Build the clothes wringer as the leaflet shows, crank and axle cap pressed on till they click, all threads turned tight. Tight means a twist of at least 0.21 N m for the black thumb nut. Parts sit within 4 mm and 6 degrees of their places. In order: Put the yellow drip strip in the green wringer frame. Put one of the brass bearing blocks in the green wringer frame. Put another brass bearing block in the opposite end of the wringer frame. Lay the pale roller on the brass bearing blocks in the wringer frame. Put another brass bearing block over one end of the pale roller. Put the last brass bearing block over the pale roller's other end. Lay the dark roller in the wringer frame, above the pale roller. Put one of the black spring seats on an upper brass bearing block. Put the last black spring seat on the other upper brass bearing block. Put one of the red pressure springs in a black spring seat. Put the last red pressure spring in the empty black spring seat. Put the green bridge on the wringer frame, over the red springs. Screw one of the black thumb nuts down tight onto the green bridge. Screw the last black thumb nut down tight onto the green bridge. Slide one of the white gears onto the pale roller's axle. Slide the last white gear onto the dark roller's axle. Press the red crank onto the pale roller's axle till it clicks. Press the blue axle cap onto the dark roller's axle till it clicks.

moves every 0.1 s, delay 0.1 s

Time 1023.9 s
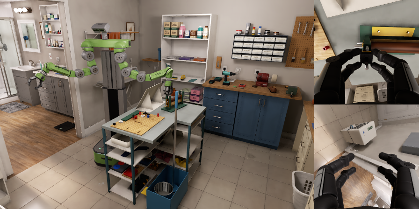C521 R192644745444570456445429456053t519466646i518535646m482535646r482466646e283628817 L532677794500600500565500576023t518519646i518480646m482479646r482519646e459634804

L501505501501499501500
L500507501
L500507501
L500505501500500500500
L499504501
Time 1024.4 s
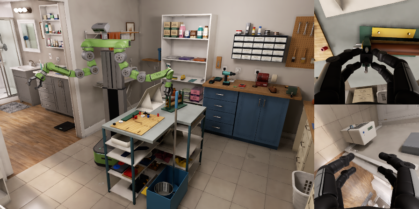C521 R192644745444570456445429456053t519466646i518535646m482535646r482466646e283628817 L533680794499600501565500576023t518519646i518480646m482479646r482519646e459634804

hold
L499501502
L499500502
hold
hold
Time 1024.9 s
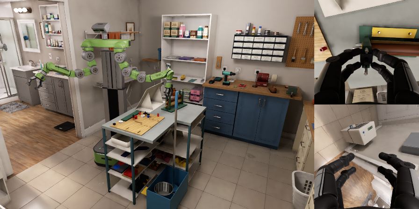C521 R192644745444570456445429456053t519466646i518535646m482535646r482466646e283628817 L533682794499600501565500576023t518519646i518480646m482479646r482519646e459635804

L499504501t500488496i500517494m500517494r500483494
L499511501t500490497i500515495m500515495r500485495
L499517501t500491497i500513496m500514496r500487495
L499518502i500512496m500512496
L499514502t500492497r500488496
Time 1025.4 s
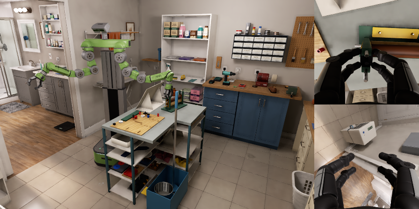C521 R192644745444570456445429456053t519466646i518535646m482535646r482466646e283628817 L533688794498600501565500576024t518520646i518480646m482479646r482519646e459637804

L499508501i500511497m500511497r500489497
hold
L498500501t500493498i500510497
hold
Lm500511497r500490497
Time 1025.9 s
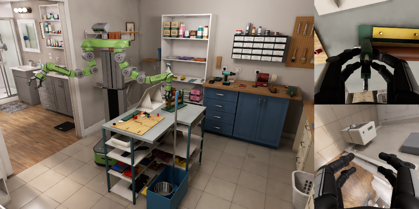C521 R192644745444570456445429456053t519466646i518535646m482535646r482466646e283628817 L533690794499600501565500576025t518520646i518479647m482479647r482519647e458638804

Lt500494499i500508498m500508498r500492498
Lt500498499i500503499m500503499r500497499
L499499502t500501500i500499500m500499500r500501500
Li500499500m500499500r500501500
Lt500502500i500498500m500498500r500502500
Lt500502500i500498500m500498500r500502500
Lt500505500i500495500m500495500r500506500
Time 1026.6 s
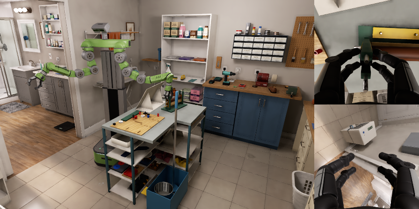C521 R192644745444570456445429456053t519466646i518535646m482535646r482466646e283628817 L533690794499600501565500576028t518522647i518477647m482477647r482521647e458638804

Lm500496500
hold
hold
Lt500501500
L499494501
L499486501
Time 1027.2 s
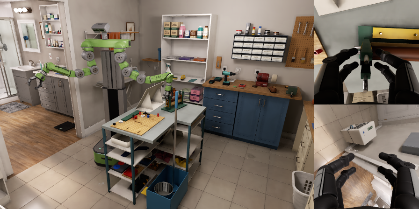C521 R192644745444570456445429456053t519466646i518535646m482535646r482466646e283628817 L533690794499600501564500576038t518527647i518473647m482473647r482527647e458638804

L500471501
L501459500500502500500
L505456495500508500500
L511462489500515501500t500497500i500504500m500503500r500496500
L519475481500525501500t500495500i500506500m500506500r500494500
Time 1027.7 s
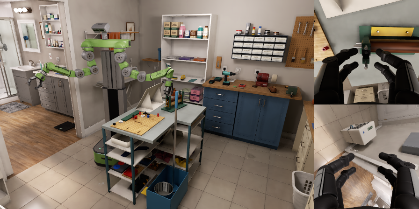C521 R192644745444570456445429456053t519466646i518535646m482535646r482466646e283628817 L534673793499600501570500571039t518527647i518473647m482473647r482527647e462628802

L524489476500533500500t500495500
L524501473499538500500t500495500i500506500m500506500r500494500
L523507473499540500500t500498499i500503499m500503499r500497499
L519512474499540499500t500495499i500508498m500508498r500492498
L514514475499540499500t500499500i500502500m500502500r500498500
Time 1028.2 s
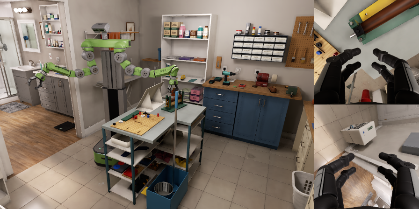C521 R193644745444570456445429456053t519466646i518535646m482535646r482466646e283628817 L546671780498600502598501518024t518521646i518480646m482480646r482519646e473617795

L507515478499541499500t500496499i500506498m500506498r500494498
L502515480499541499500t500500501i500498501m500498501r500502501
L495516482499540499500
L489516484499540499500
L481516487499540500500
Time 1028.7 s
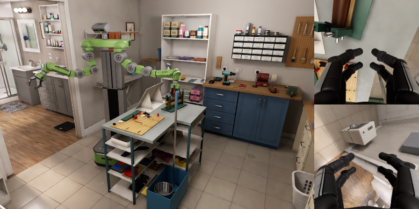C521 R192644745444570456445429456053t519466646i518535646m482535646r482466646e283628817 L548679769500600502585501448020t518518647i518482646m482482646r482517646e474616790

L473515490499540500500
L465515493499540500500
L458515495499540500500
L451514497500540501500
L445515499500539501500
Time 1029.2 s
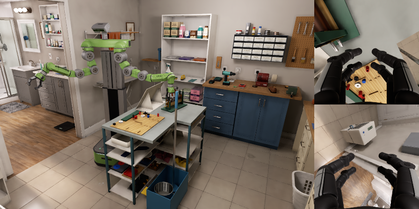C521 R192644745444570456445429456053t519466646i518535646m482535646r482466646e283628817 L532687763501600500530500405021t518519647i518482647m482481647r482518647e457630791

L441515502500538501500
L438515503500537501500
L437515505500535501500
L437517506500533502500
L437519506500531502500
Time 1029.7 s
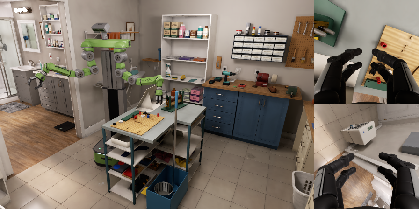C521 R192644745444570456445429456053t519466646i518535646m482535646r482466646e284628817 L504694764501600500471500404021t518519647i518482647m482481647r482518647e434640797

L439522506501530501500
L442523506501528501500
L447522506500526501500
L460516505500519502500
L474511504500512501500
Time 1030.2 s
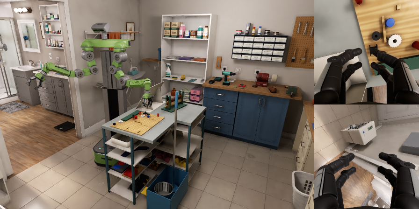C521 R192645745444571456445429456053t519466646i518535646m482535646r482466646e283628817 L473704766501600500427501432021t518519647i518482647m482481647r482518647e409645808

L488505502
L497502501500502501500
hold
L501500501
L501501501
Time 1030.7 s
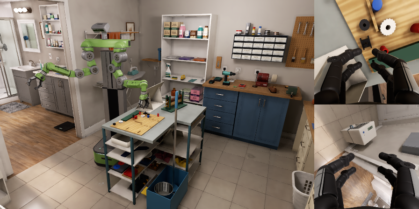C521 R192645745444571456445429456053t519466646i518535646m482535646r482466646e283628817 L466707767499600500419500441021t518519647i518482647m482481647r482518647e404646811

L501504501
L502508500
L502515500
L502521500
L502522501
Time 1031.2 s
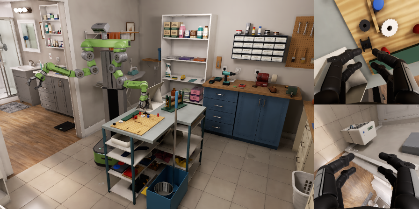C521 R192645745444571456445429456053t519466646i518535646m482535646r482466646e283628817 L467712766499600500419500441021t518519647i518482647m482481647r482518647e405648810

L501518501
L501511501499500499500
L500506501
L500502501
Lt500496500i500503500m500503500r500497500
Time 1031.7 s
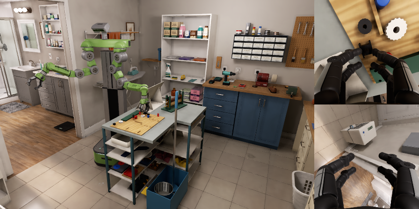C521 R192645745444571456445429456053t519466646i518535646m482535646r482466646e283628817 L467718766500600500419500441021t518519647i518482647m482481647r482518647e405649810

Lt500494500i500505500m500505500r500495500
Lt500494500i500505500m500505500r500495500
Li500505500m500505500r500495500
Lt500501500i500505500m500505500r500495500
Li500501500m500505500r500495500
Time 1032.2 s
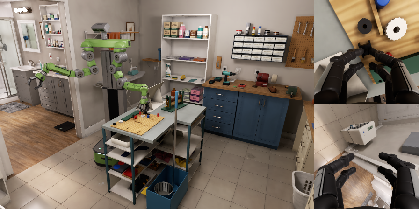C521 R192645745444571456445429456053t519466646i518535646m482535646r482466646e283628817 L467718766500600500419500441011t518513647i518486647m482486647r482513647e405649810

Li500499500m500505500r500494500
Lm500505500r500494500
Lt500499500i500501500r500497500
Lt500491497i500513496m500511495r500490495
Lt500483493i500524489m500521488r500479488
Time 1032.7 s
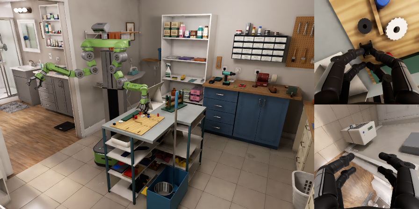C521 R192645745444571456445429456053t519466646i518535646m482535646r482466646e283628817 L467718766500600500419500441011t518514647i518488647m482492647r482507647e405649810

Lt500479489i500529483m500528482r500472482
Li500527484m500527483
L501498501t500480490i500528484
L501495501
L500488501t500483492i500524487m500523487r500477486
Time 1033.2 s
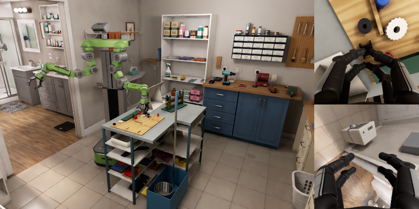C521 R192645745444571456445429456053t519466646i518535646m482535646r482466646e283628817 L467718766500600500419500441003t518511646i518491646m482495646r482505646e405649810

L500482500t500489496i500516493m500515493r500485493
L502475494500501500500t500491497i500513495m500512495r500488495
L505473485500503501500t500491496r500488494
L509474469500505501500
L513478454500508500500
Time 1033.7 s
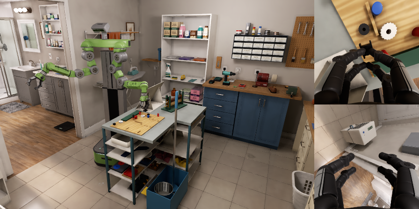C521 R192645745444571456445429456053t519466646i518535646m482535646r482466646e283628817 L468709763500600500418500442005t518511647i518491646m482494646r482505646e406647809

L515481444500509500500
L516482441500510500500t500490496i500515493m500514493r500486493
L516482442499510500500t500488494i500518491m500517491r500483491
L515483447499509500500t500486493i500521489m500520489r500481489
L511487461499507500500t500484492i500523487m500522487r500478487
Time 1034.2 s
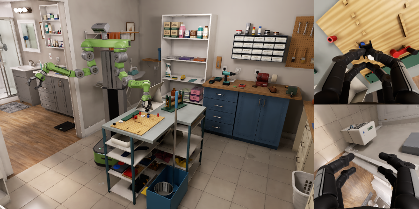C521 R192644745444571456445429456053t519466646i518535646m482535646r482466646e283628817 L476698733500600501410500457004t518511646i518491646m482494646r482505646e425639787

L507491475499504500500t500482491i500526485m500524485r500475485
L502495489499502500500t500480490i500528484m500527484r500473484
Lt500486494i500520490m500519490r500481490
Lt500491496i500513494m500512494r500488494
L500500502499500500500
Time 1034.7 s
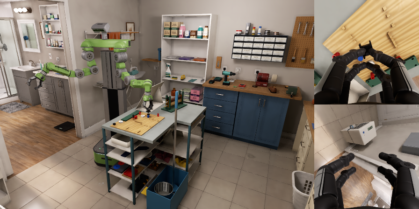C521 R192644745444571456445429456053t519466646i518535646m482535646r482466646e284628817 L479695723500600500407500462004t518511646i518491646m482495646r482505646e429637781

Lm500512494
hold
hold
hold
B497501500
B487503500
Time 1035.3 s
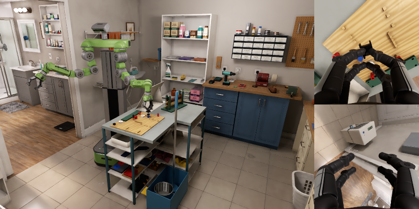C521 R192645745444571456445429456053t519466646i518535646m482535646r482466646e284628817 L479695723500600500407499462004t518511646i518491646m482494646r482505646e429637782

B472507500
B458511500
B447514500
B441516500
B439516500
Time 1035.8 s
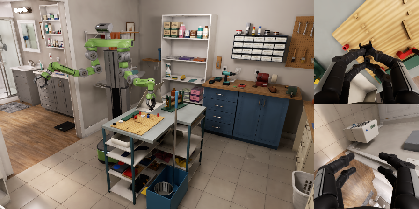C521 R203644765444570456445429456053t519466646i518535646m482535646r482466646e295628838 L490695744500600500407499462004t518511646i518491646m482494646r482505646e440637802

B442516499
B448514499
B459511500
B472507500
B487503500
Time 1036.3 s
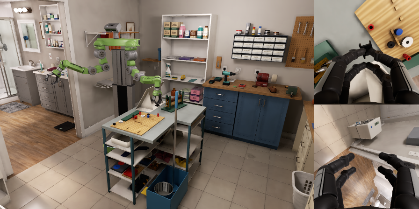C521 R216644788444570456445429457053t519466646i518535646m482535646r482466646e307628859 L503695766499600499407499463004t518511646i518491646m482494646r482505646e452637823

hold
hold
hold
hold
hold
